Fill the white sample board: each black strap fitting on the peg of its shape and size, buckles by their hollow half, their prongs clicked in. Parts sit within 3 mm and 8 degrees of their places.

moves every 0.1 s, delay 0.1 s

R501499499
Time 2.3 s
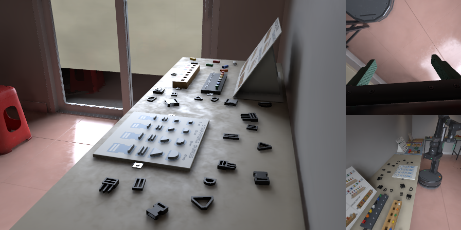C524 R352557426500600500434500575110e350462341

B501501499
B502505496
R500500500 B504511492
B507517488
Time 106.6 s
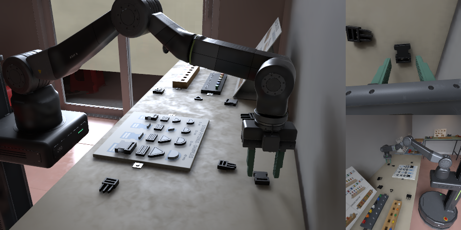C524 R552605406500600500599500490049e477519454

R499509500500501500500
R499510500
R499507501500500500473
R499504501
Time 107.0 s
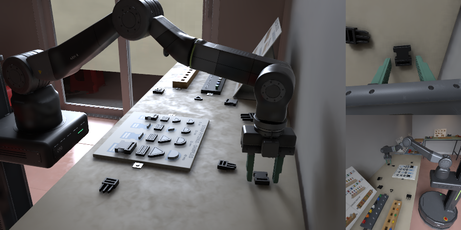C524 R552609406500600500599500489049e478521454

hold
R499500501
hold
hold
hold
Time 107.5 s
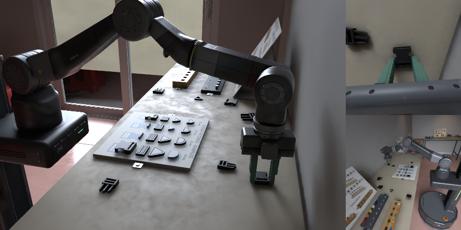C524 R552610406500600500599500489033e478521454

hold
R499492500
R499484501
R495478505500498499500
R488477512500494500500
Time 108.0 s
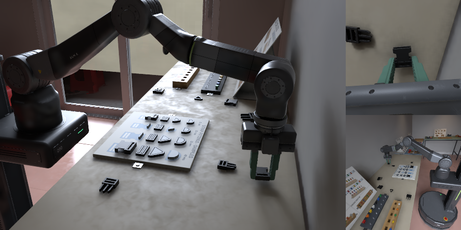C524 R552605406500600500599500490033e477520454

R477478522500489500500
R468483532500485500500
R460488539500481500500
R455493544500478501500
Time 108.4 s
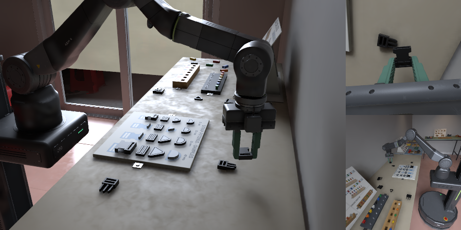C524 R543598415501600500600499505033e469503460

R453497546500476501500
R453499546500475501500
R453499546500475500500
R453499546501475500500
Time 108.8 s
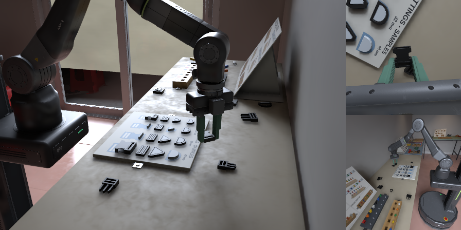C524 R522596434500600499592500540033e455485471

R453499545501474501500
R453500545500474501500
R453501546500473501500
R454502545500472501500
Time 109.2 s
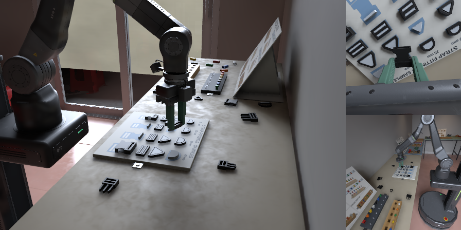C524 R499597457501600500565500576033e441473482

R458506540500474500500
R464509534501477500500
R475511524501483501500
R485511515500490500500
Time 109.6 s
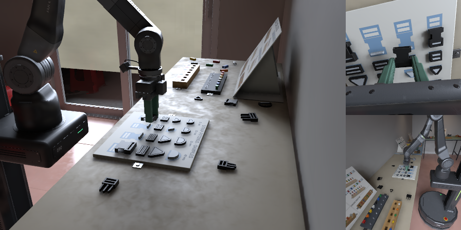C524 R483599472501600500535500594033e430467490

R493509507500495500500
R498506502
hold
hold
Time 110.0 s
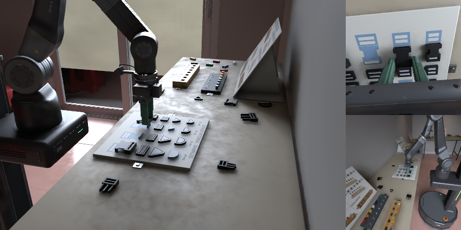C524 R479603476500600500526500597033e430467492

hold
hold
hold
R499500499
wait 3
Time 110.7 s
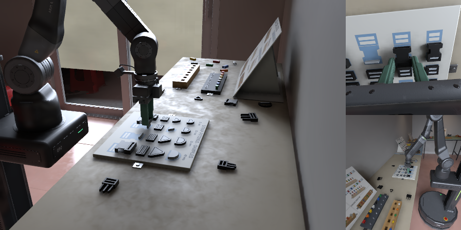C524 R479603476500600500526500597033e431467492

R500501500
R500503500
R500504500
R499504500
R499504500
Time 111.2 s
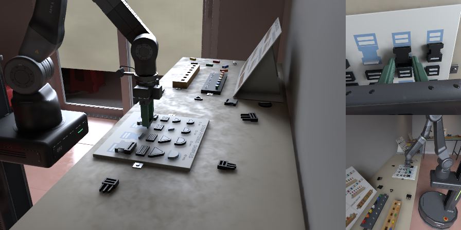C524 R479605476500600500526500597033e432468492

R499505500
R500504500
R500503500
R499501500500500500512
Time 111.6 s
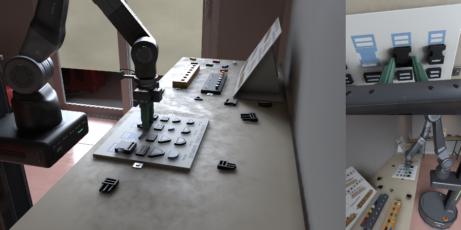C524 R479607476500600500526500597033e434469492

hold
hold
hold
hold
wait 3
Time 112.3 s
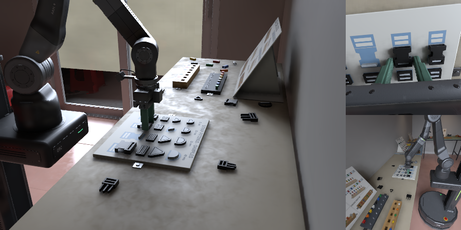C524 R479607476500600500526500597045e434469492

hold
hold
R499492500
R500485500500499500511
R504481503500495500500
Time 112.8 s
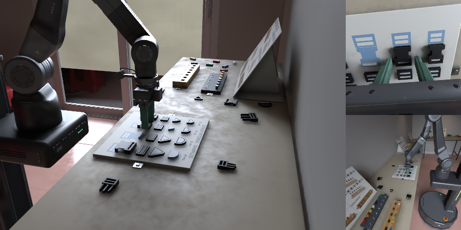C524 R479605476500600500526500597045e433469492

R509482507500488500500
R518485514500476500500
R527489521500465500500
R535493527500457500500
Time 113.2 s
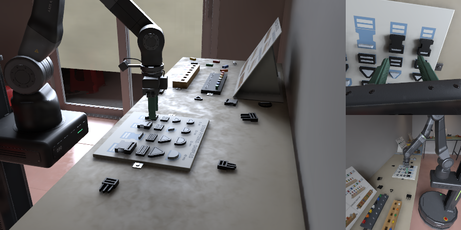C524 R485598480500600500499500600056e429467493

R539496530500452500500
R540498530500450500500
R540499530501450500500
R540500530501450500500
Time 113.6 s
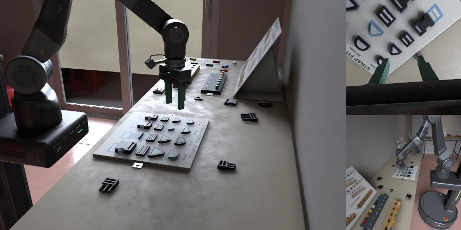C524 R503596493500600499432500573056e437471499

R539500531500451500500
R539499531500452499500
R540499530501452499500
R540499530501452500500
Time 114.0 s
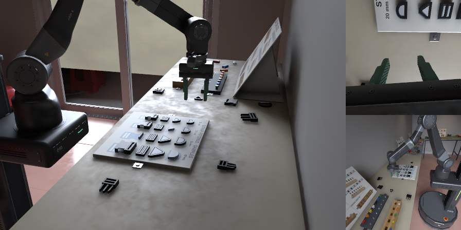C524 R521596507500600500400500507056e448478506

R540500530500453499500
R539501530500453499500
R538503530500454500500
R535507527501458500500
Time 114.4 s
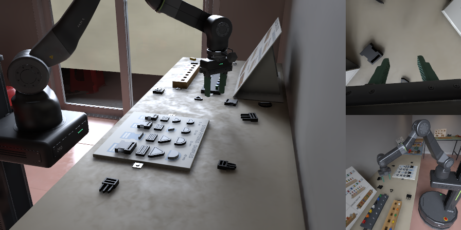C524 R539597521499600499421499439056e459488513

R530511522501465499500
R521513515501475499500
R512512509500485499500
R505509504500493499500
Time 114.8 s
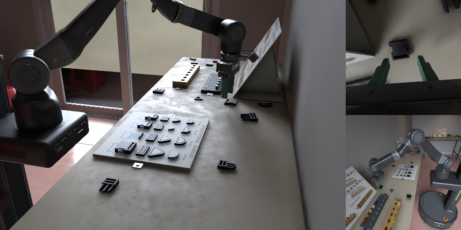C524 R550602530499600500457499410056e468500519

R501506501
R499504499
hold
hold
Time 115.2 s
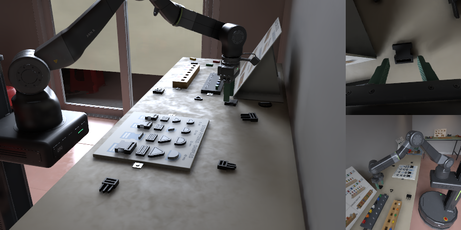C524 R551605531500600500461500408056e470503520

hold
hold
hold
R498498499
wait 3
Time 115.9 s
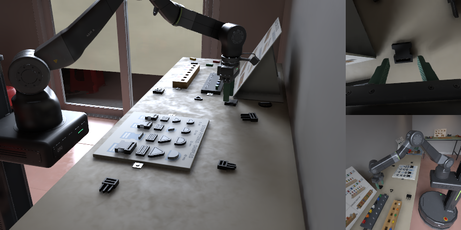C524 R551605531500600500461500408056e470503520

R499504499500498500500
R499509499500497500500
R499510499
R499508500500500500473
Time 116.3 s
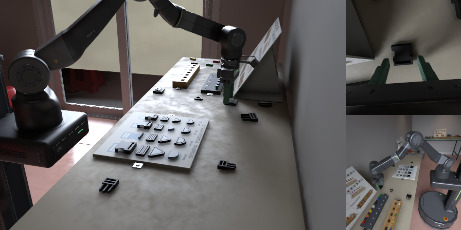C524 R551608531500600500463500407056e470504520

R499505500
hold
hold
hold
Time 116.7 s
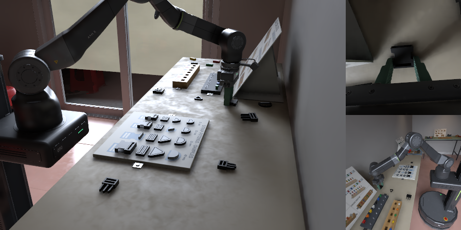C524 R551610531500600500463499407040e471505521

hold
hold
R499492499
R498484498
R494478495500504499500
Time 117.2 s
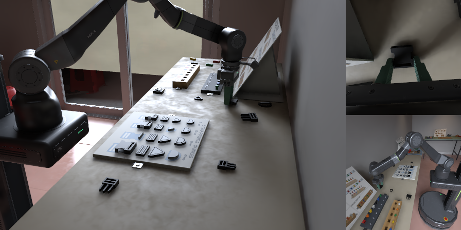C524 R551609531500600500463499407040e471505520

R488477490500511500500
R479479481500521500500
R470482472500530500500
R462487465500538500500
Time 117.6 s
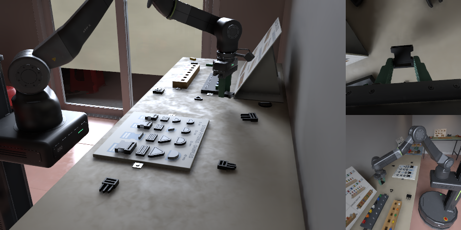C524 R546600526500600500447500415040e465496517

R457493461500544500500
R456497460500546500500
R456499460500547501500
R456499459500547501500
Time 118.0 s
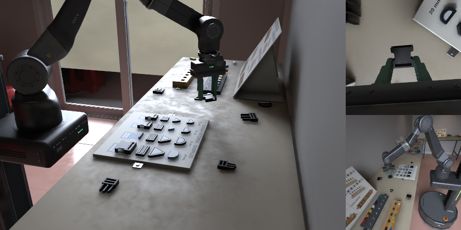C524 R526596507501600500404501472040e453483508

R456499459500548500500
R455499459500548500500
R455499460500549501500
R456499460500550501500
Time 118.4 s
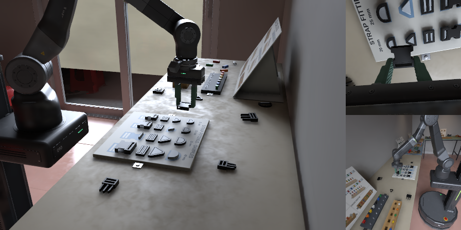C524 R507596489501600500410500544040e442474499

R456500459499550500500
R456501459499551500500
R457502461500552501500
R461506465500548501500
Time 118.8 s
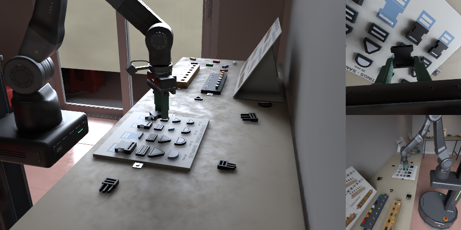C524 R488597471501600500468500595040e432468491

R466509469500541500500
R476511478499529500500
R486511487499518500500
R494509495500508500500
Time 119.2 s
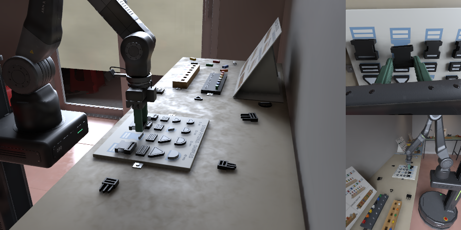C524 R475601459500600500522500598040e428466484

R498506499500502500500
R499503500
hold
hold
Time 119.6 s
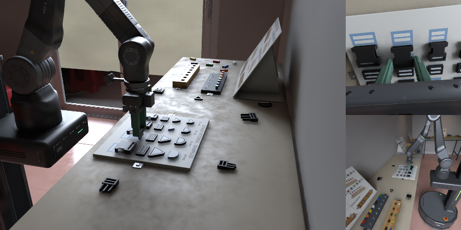C524 R475604458500600500526500597040e430467483

hold
hold
R500500501
hold
R500500501
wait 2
